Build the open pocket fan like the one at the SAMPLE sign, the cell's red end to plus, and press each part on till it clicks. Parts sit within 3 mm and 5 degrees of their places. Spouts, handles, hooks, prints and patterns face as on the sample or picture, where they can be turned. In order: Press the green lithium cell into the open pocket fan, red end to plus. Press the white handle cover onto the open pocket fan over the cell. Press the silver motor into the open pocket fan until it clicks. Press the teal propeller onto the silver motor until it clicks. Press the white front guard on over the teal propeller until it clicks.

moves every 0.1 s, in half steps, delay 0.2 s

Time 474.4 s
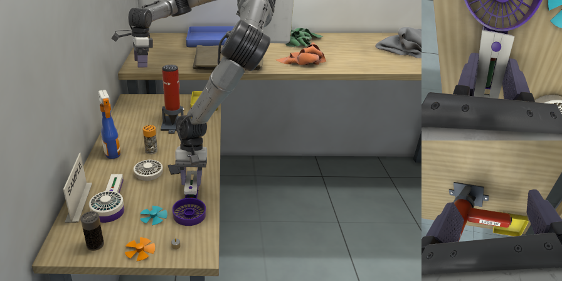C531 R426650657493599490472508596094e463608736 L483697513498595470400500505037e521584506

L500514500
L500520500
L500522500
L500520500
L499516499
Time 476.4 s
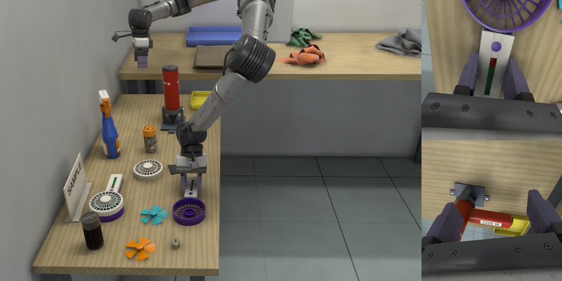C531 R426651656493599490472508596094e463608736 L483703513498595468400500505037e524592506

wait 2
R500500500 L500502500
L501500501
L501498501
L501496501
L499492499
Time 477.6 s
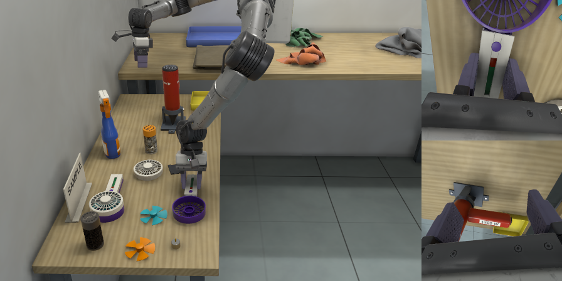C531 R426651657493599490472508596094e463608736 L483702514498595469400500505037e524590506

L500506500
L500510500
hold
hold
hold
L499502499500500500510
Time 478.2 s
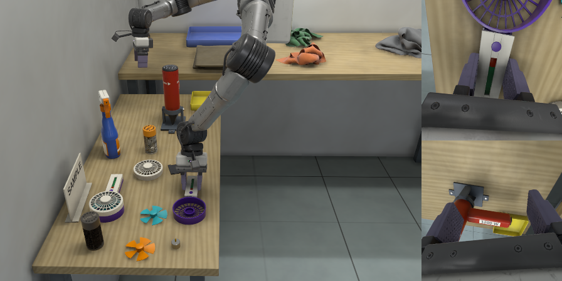C531 R426651657493599490472508596094e463608736 L483703514498595468400500505037e524592506

hold
hold
hold
L500500500
hold
L500498500
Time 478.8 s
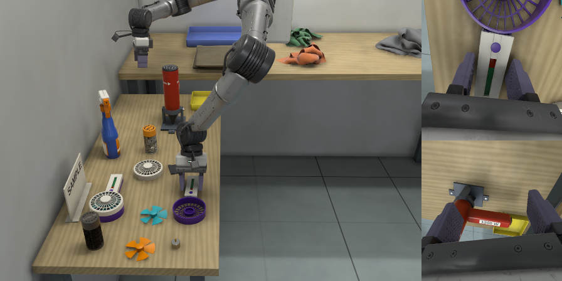C531 R426651657493599490472508596094e463608736 L483703514498595468400500505047e525592506

L500488500
L499474496
L496456476500504500500
L492448452500508500500
L487454421499514501500
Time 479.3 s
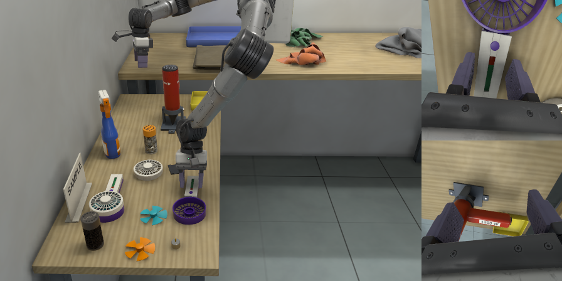C531 R426651657493599490472508596094e463608736 L482700513498595468400500505047e523589506

L483472399499518501500
L483486388497520500500
L482494387497520500500
L481498385497520500500
L481502385497518500500
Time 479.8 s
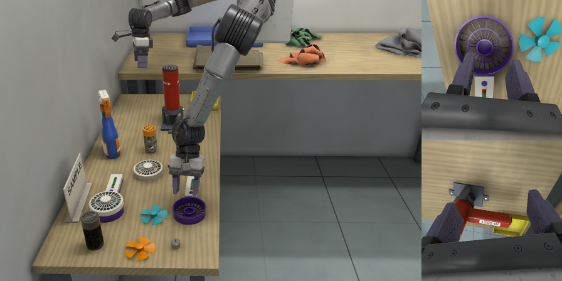C531 R426651657493599490472508596094e463608736 L479691491493594468402500519047e517574507

L481504385496518501500
L482506389496520501500
L485512401496518501500
L488518422497514500500
L495524455
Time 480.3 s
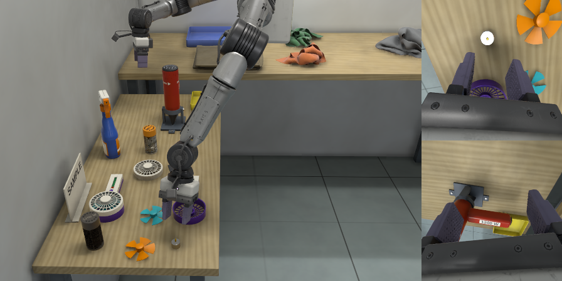C531 R426651657493599490472508596094e463608736 L474692462487593467407500535047e520582506

L497526480500504500500
L499518496
hold
hold
L499508501
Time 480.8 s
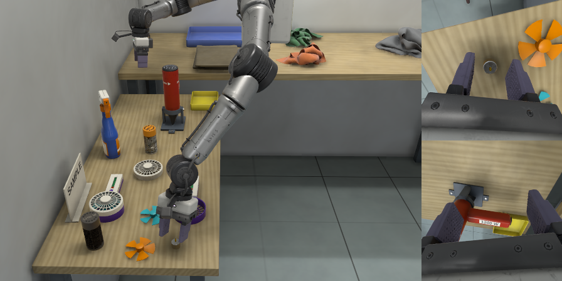C531 R426651657493599490472508596094e463608736 L473697453485593467408500540047e527599507

L497518503
L499528504
L499532504
L499528501
L500522500
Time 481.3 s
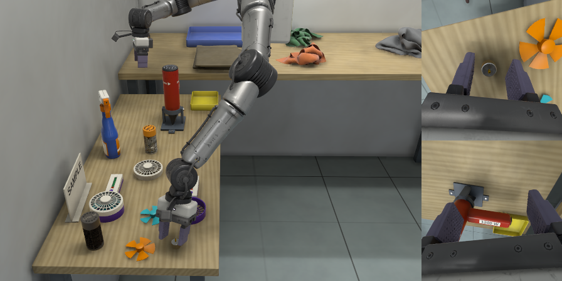C531 R426651657493599490472508596094e463608736 L472700453485593467408500540047e527603508

L501512499
hold
L500500500
hold
L500500500500500500460
L500500500500500500460
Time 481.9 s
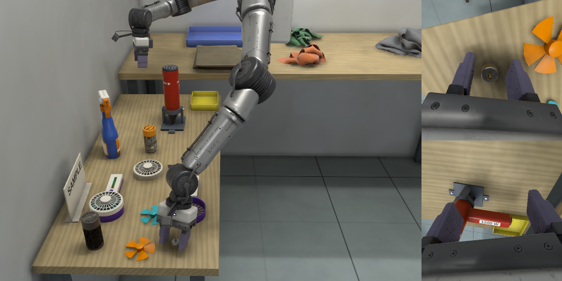C531 R426651657493599490472508596094e463608736 L472704454485593467408500540047e527609510

L500500500500500500460
hold
L500500500500500500461
hold
hold
hold
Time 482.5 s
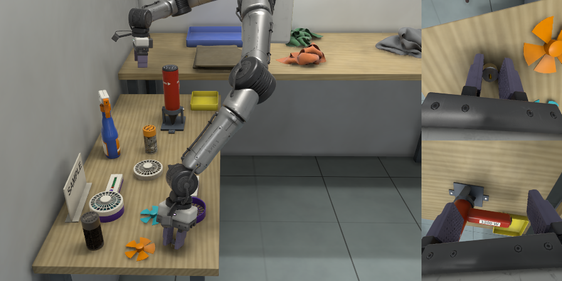C531 R426651657493599490472508596094e463608736 L472704454485593467408500540023e527609510

L500498500
L500488500
L500474503
L503454514
L507442533500502500500
L512450561499504499500
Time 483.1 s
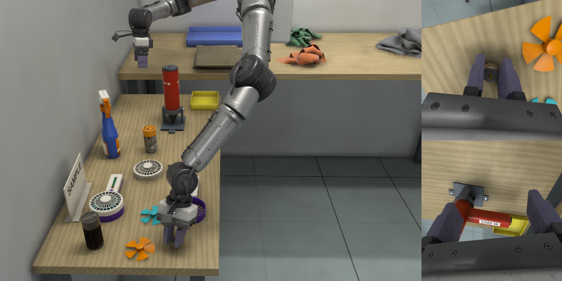C531 R426651657493599490472508596094e463608736 L472702454485593467408500540022e527606509

L517470584
Re500498500 L524488602503504500500e455412505
L528498606503504500500
L524504597
L520510581500502500500
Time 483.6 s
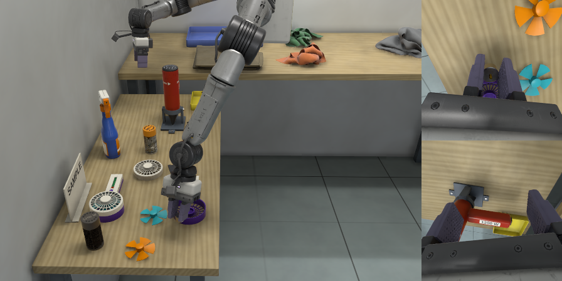C531 R426651657493599490472508596094e463608736 L476692470485593466410500543022e518579507

L513516557
L507520530500502500500
L501516510
L500506500
hold
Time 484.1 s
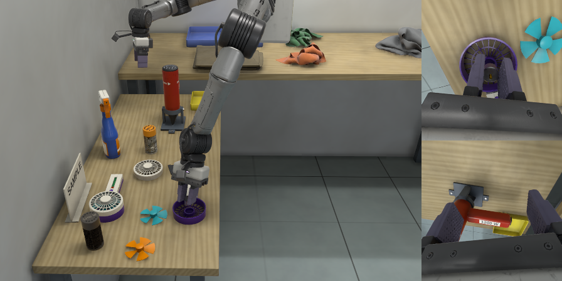C531 R426651657493599490472508596094e463608736 L480695487484593467410500544022e519577506

hold
L501506501
L501512501
L501518501
L500520500
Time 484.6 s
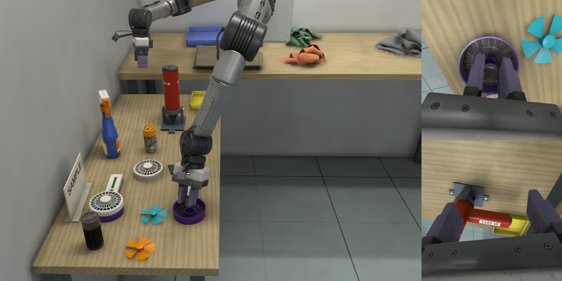C531 R426651657493599490472508596094e463608736 L480697488484593467410500544022e519578506

L500522500
L500522500
L500518500
L500514500
L500508500
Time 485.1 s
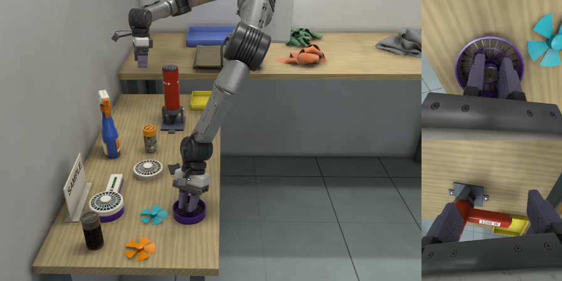C531 R426651657493599490472508596094e463608736 L480702488484593467410500545022e522585506

hold
hold
L500506500
L501512501
L500520503
L501528504
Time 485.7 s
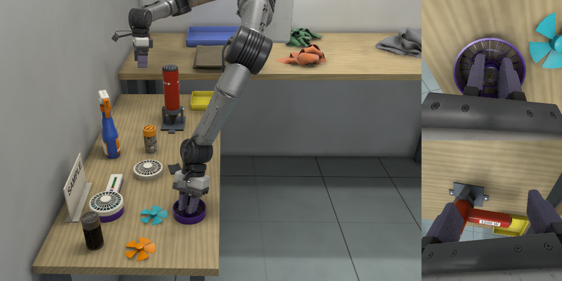C531 R426651657493599490472508596094e463608736 L480703487484593467410500545022e523587506

L501534504
L501538504
L501538504
L501534504
L501526504
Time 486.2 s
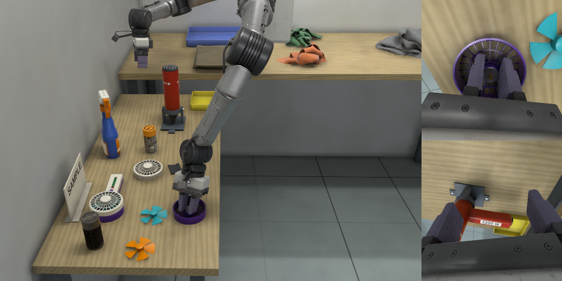C531 R426651656493599490472508596094e463608736 L480704487484593467410501544022e524588506

L501516504
L500504503
L499494501
L499492501
hold
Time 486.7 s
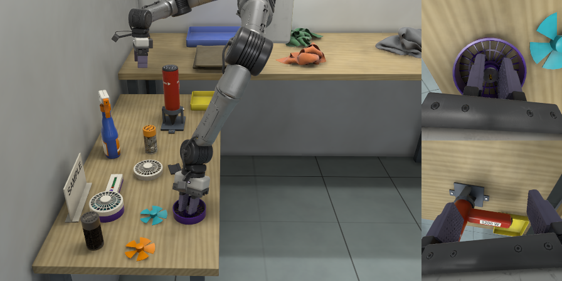C531 R426651657493599490472508596094e463608736 L480704487484593467410500544022e523587506

L501498499
hold
hold
hold
L500498497
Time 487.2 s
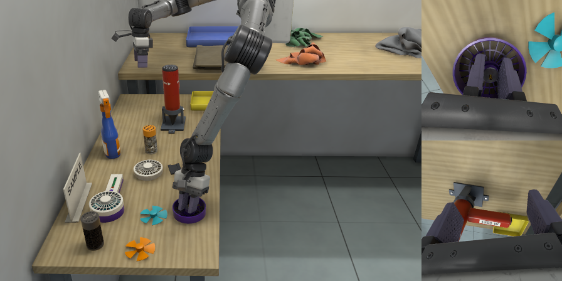C531 R426651657493599490472508596094e463608736 L480703488484593467410500545022e523586506

hold
hold
hold
L500502500
L500506500
hold
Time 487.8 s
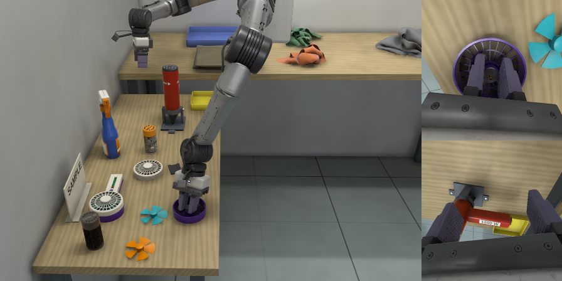C531 R426651657493599490472508596094e463608736 L480703487484593467410500545022e523586506

hold
L500500500
L500500500
L500500500500500500513
hold
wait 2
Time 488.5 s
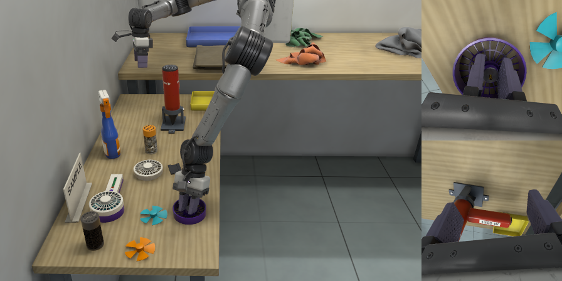C531 R426651657493599490472508596094e463608736 L480704487484593467410500544022e523587506

L500498500
L500490500
L500478500
L490460498501502499500
L477448497501504499500
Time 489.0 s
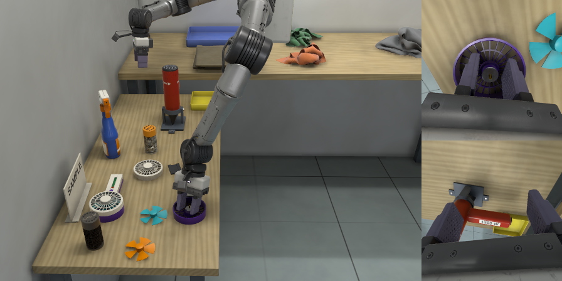C531 R426651657493599490472508596094e463608736 L480703487484593467410500544035e523586506

L448450495500510500500
L424464493501514501500
L408484492503516500500
L407498490501516499500
L420512492501514499500
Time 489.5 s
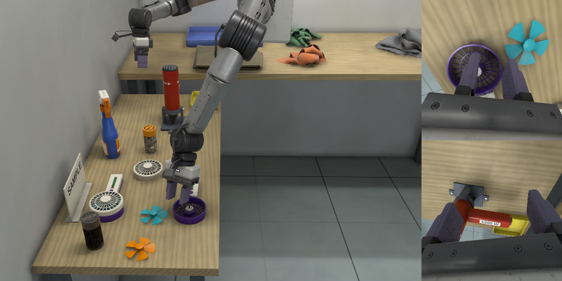C531 R426651657493599490472508596094e463608736 L471692486482593469413500550035e519578506

L439522495500512500500
L465528498
L486524500
L497514500
hold
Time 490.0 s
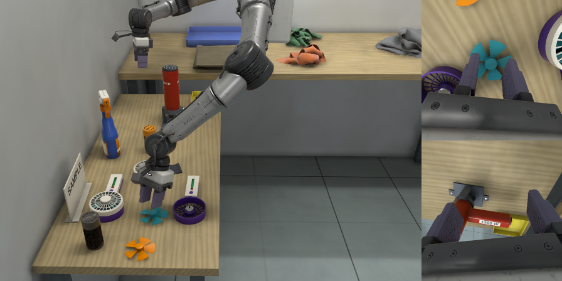C531 R426651657493599490472508596094e463608736 L453695485480594472419500559035e524599508

hold
hold
L500508500
L500516500
L500526503
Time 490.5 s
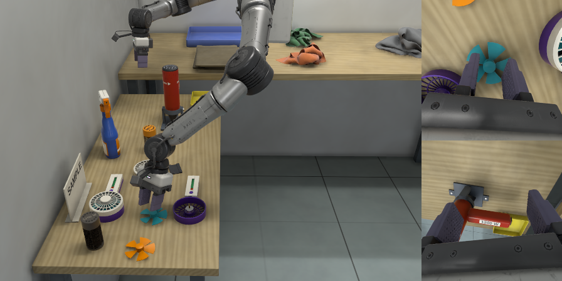C531 R426651657493599490472508596094e463608736 L453697485479594471419500559035e524601508

L499530501
L500530500
L500522500
L500512500
L500504500
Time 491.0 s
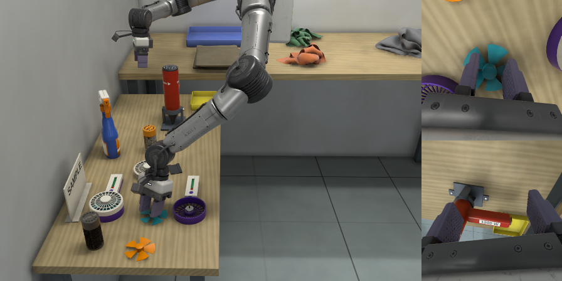C531 R426651657493599490472508596094e463608736 L453704485479594471419500559035e525608510

hold
hold
L500500500500500500465
hold
hold
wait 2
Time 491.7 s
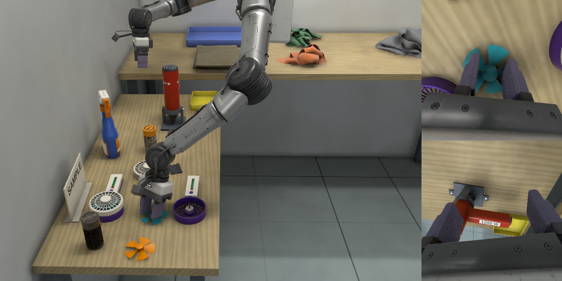C531 R426651657493599490472508596094e463608736 L453705485479594471419500559030e525610511

hold
L500492500
L500480500
L507460499500496500500
L521444499501488499500
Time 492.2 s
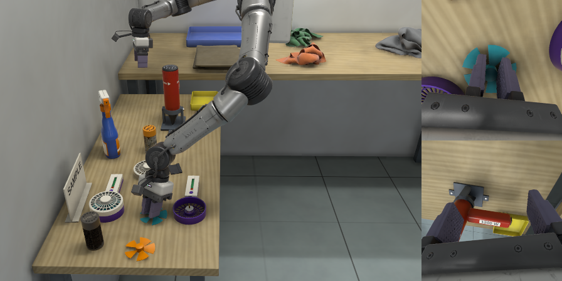C531 R426651657493599490472508596094e463608736 L453704485479594471419500559019e525609511

L538442502501478499500
L554458504503470497500
L562476507504464499500
L564490505501462499500
L564496505500462500500
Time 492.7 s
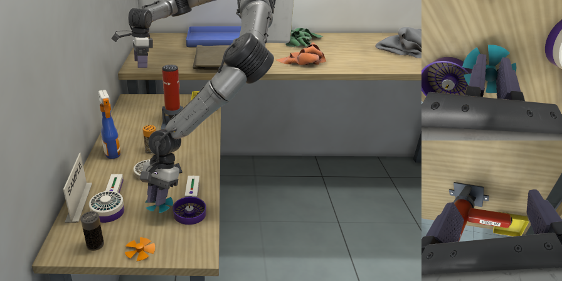C531 R426651657493599490472508596094e463608736 L460692485484594469412500547019e523590506

L564502505500462500500
L562504504499464499500
L557510504499466499500
L542514503497474500500
L524518502499484501500
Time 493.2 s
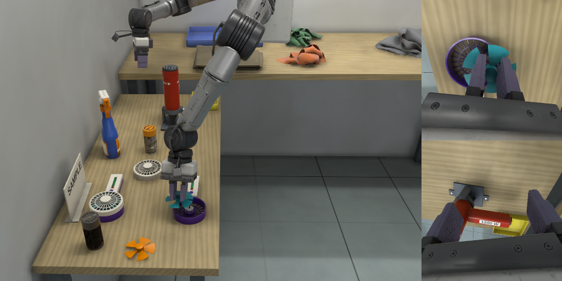C531 R426651657493599490472508596094e463608736 L476692486494594466401500516019e517576507

L510516502
L503510500
hold
hold
hold
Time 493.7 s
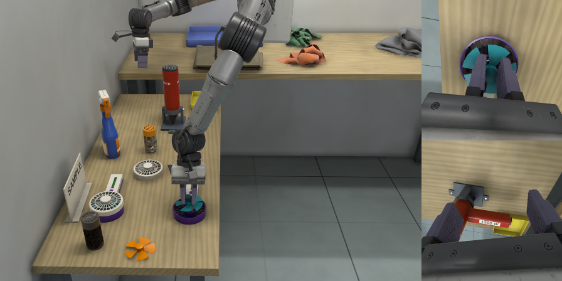C531 R426651657493599490472508596094e463608736 L482695487499594465400500503019e519579506

L499506499
L499514499
L500518500
L500516503
L500512500
hold
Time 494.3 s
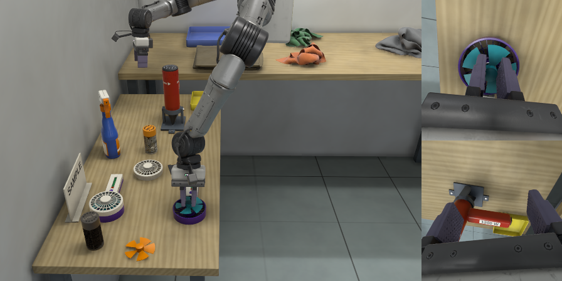C531 R426651657493599490472508596094e463608736 L482697487499594465400500504019e521583506

hold
hold
L500506500
L500512503
L500518503
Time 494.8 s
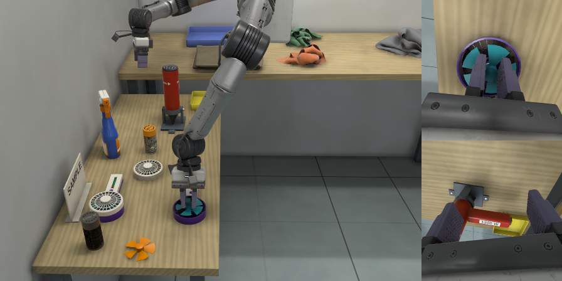C531 R426651657493599490472508596094e463608736 L482699487499594465400500504019e521583506

L500524503500500500500
L501530504
L503534503
L503536503
L503534503
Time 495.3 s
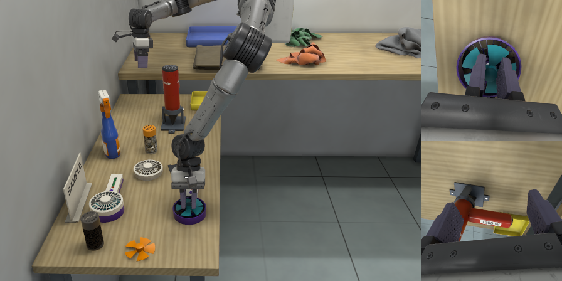C531 R427651656493599490472508596094e463608736 L482699487499594465400500503019e522585506

L503526503
L501514501
L501504501
L500494500
L499492501
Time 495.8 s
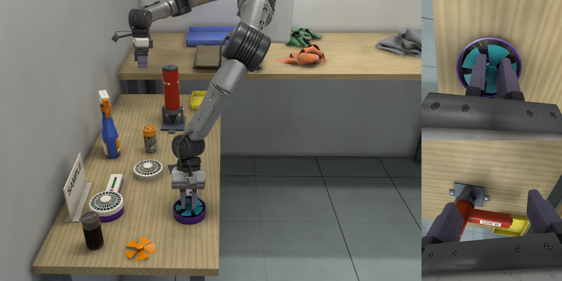C531 R426651657493599490472508596094e463608736 L482699487499594465400500503019e521584506

hold
hold
hold
L500502500
L499506499
hold
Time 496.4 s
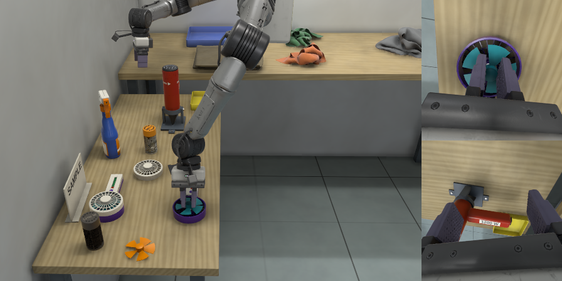C531 R426651657493599490472508596094e463608736 L482698487499594465400500503018e521583506

hold
hold
L500500500500500500527
hold
hold
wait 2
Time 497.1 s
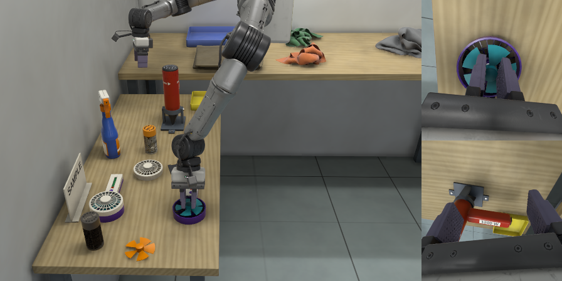C531 R426651657493599490472508596094e463608736 L482699487499594465400500504018e521584506

L500504500500500500489
hold
hold
hold
L501500501
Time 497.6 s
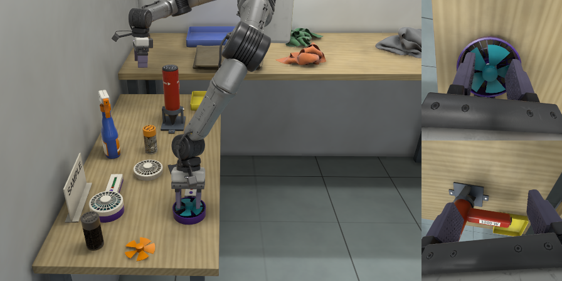C531 R426651657493599490472508596094e463608736 L481699487499594465400500504045e521584506

hold
L500498500500500500521
L500490500
L499480501
L490466513500504500500
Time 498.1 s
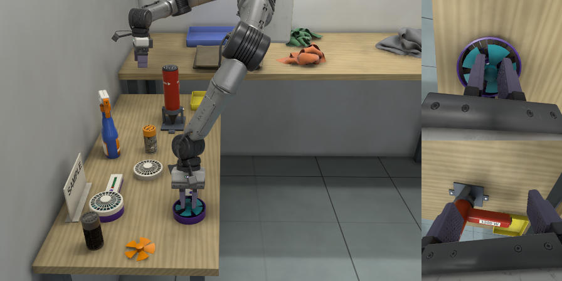C531 R426651657493599490472508596094e463608736 L482699487499594465400500504021e521584506

L477458531501510499500
L460462553503518500500
L445472573503524500500
L438486585503530500500
L436494590503530497500
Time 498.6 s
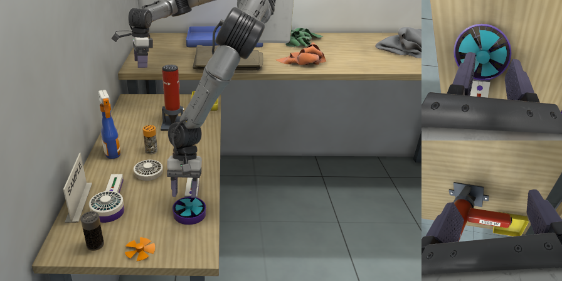C531 R426651657493599490472508596094e463608736 L477691493496594466401500510045e517575507

L435498588501530499500
L435500588503530500500
L435502588501532501500
L435502591501532501500
L435502588499530501500
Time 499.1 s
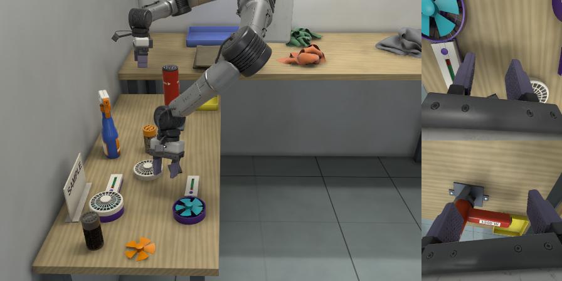C531 R426651657493599490472508596094e463608736 L461689515489595470407501536045e523590506

L437504584499528501500
L447508571499524501500
L458512557501520501500
L475516535500512500500
L488518517500506500500
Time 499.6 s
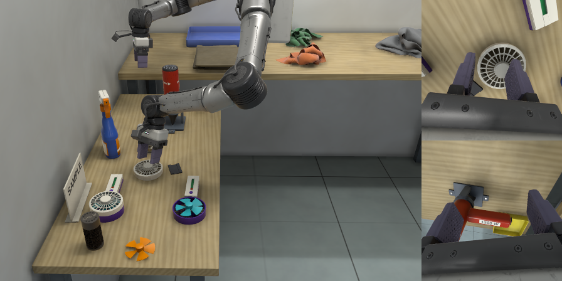C531 R426651657493599490472508596094e463608736 L444690538480594473420500560045e520618515

L497514506
hold
hold
L500508500
L500518500
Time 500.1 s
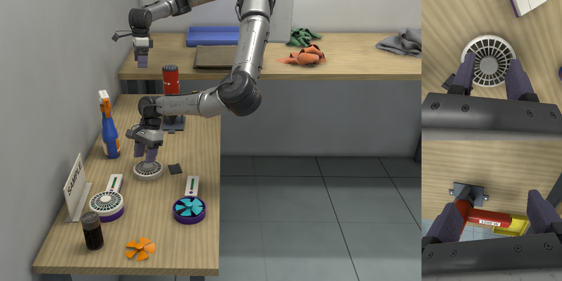C531 R426651657493599490472508596094e463608736 L442693541479594474422500563045e519622517

L500528500
L501532499
L501530499
L500522500
L500512500
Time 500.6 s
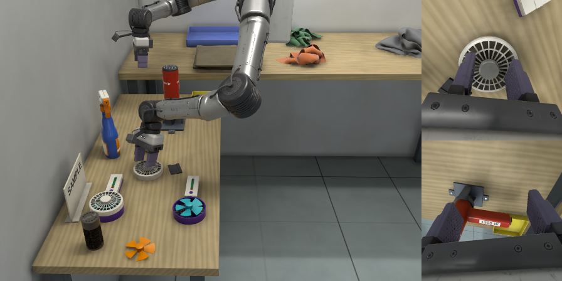C531 R426651657493599490472508596094e463608736 L442698541479594474422500563045e519624518

hold
hold
hold
L500500500500500500460
L500500500500500500460
L500500500500500500460
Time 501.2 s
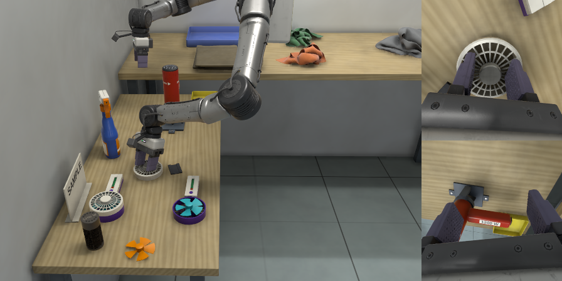C531 R426651657493599490472508596094e463608736 L442701541479594474422500563045e519626519

L500500500500500500461
hold
hold
L500498500
L500488500
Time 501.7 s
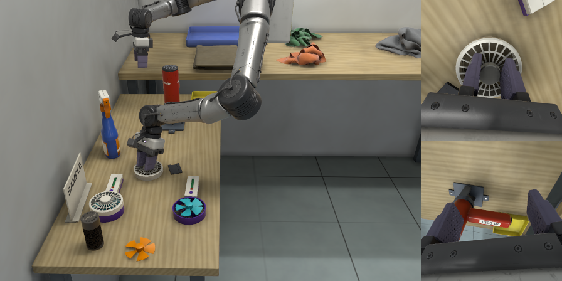C531 R426651657493599490472508596094e463608736 L442701541479594474422500563029e519626519

L500474497
L507454487
L517440475500498500500
L535442450500494500500
L551456429500492500500
